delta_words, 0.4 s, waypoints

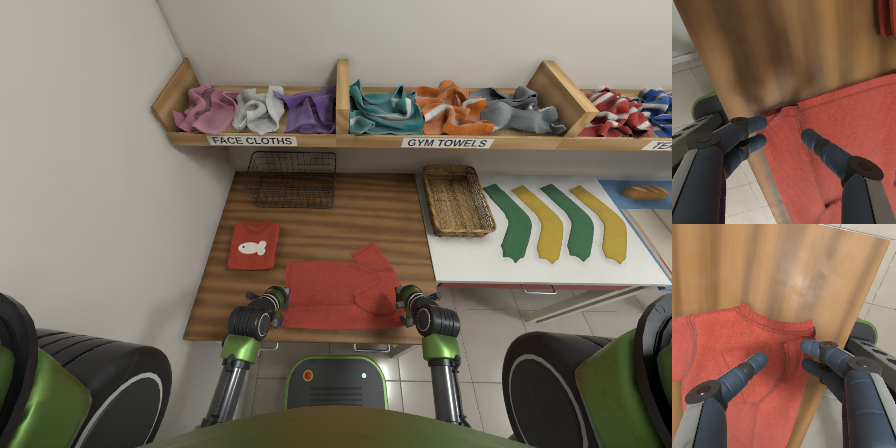R 213 836 216, 0 100 9, 29 8 -95, 36, tips 0 -27 146, 12 26 147, -12 26 147. L -174 836 212, 0 100 9, 36 -8 93, 37, tips 0 27 145, 12 -26 147, -12 -26 147. Base. Head 0 57. Camera 1680, 0 84 54, 100 0 0

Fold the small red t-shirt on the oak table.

R left 36 up 3 away 147 tipnear 4 ccw 5 close 1t500500500i500500500m500500500 L right 2 up 3 away 105 tipnear 4 cw 4t500500500i500500500m500500500 E500500
